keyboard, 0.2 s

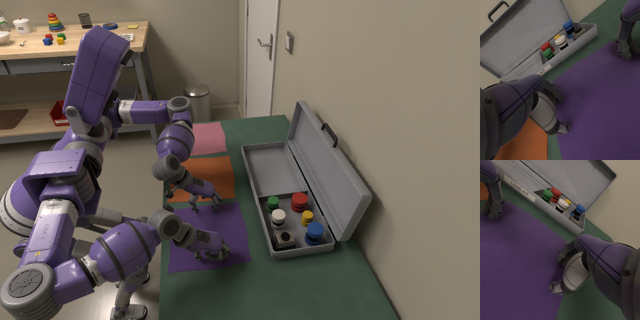R -89 795 501, 0 100 0, 99 0 17, 45, tips 15 17 124, 24 77 126, 7 77 125, -10 40 66. L -122 796 688, 0 100 0, -98 0 -17, 45, tips 15 -17 124, 24 -77 125, 6 -77 125, -10 -40 66. Base. Camera 1613, 0 64 77, 100 0 0

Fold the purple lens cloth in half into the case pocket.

R> f2 L> f2
